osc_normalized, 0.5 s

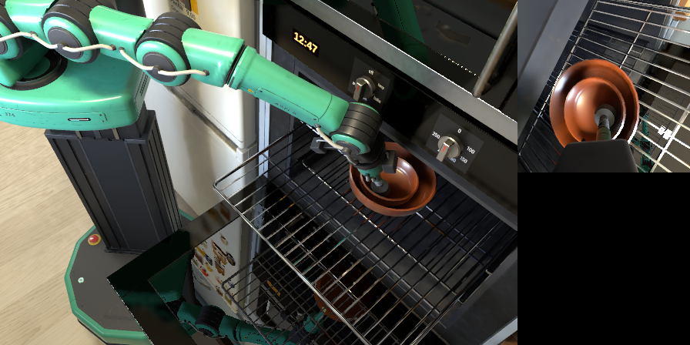R 151 708 11, -23 36 -90, 94 -17 -31, 40. Camera 720 491 800, -60 -4 -80, -8 100 0

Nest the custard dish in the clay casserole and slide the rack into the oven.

[0.081, -0.147, 0.380, 0.173, 0.100, -0.129, -1.00]
